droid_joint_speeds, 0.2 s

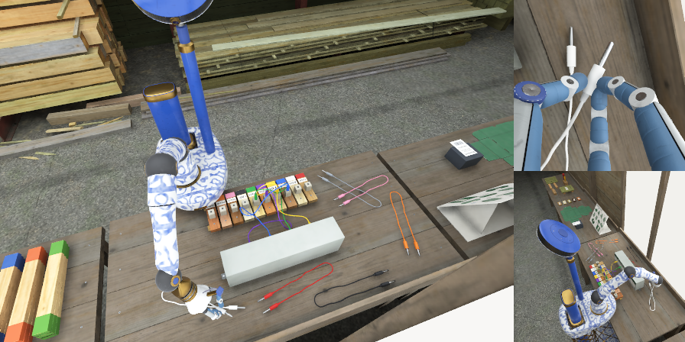R joints 2 49 -8 83 49 43 3, 675 23 87, 31 38 -87, 72 -69 -5, 6, tips 0 -23 146, 7 1 148, -3 1 145. Torso joints 578. Base. Camera 917 121 1092, -61 17 -77, 30 95 -3

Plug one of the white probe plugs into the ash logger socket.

[0.09, -0.61, -0.09, 0.39, -0.15, 0.26, 0.04, 0.89, 0.000, 0.019, -0.014, -0.022, -0.014, -0.024, 0.021, -0.010, -0.024, 0.000, 0.000, 0.000, 0.00]
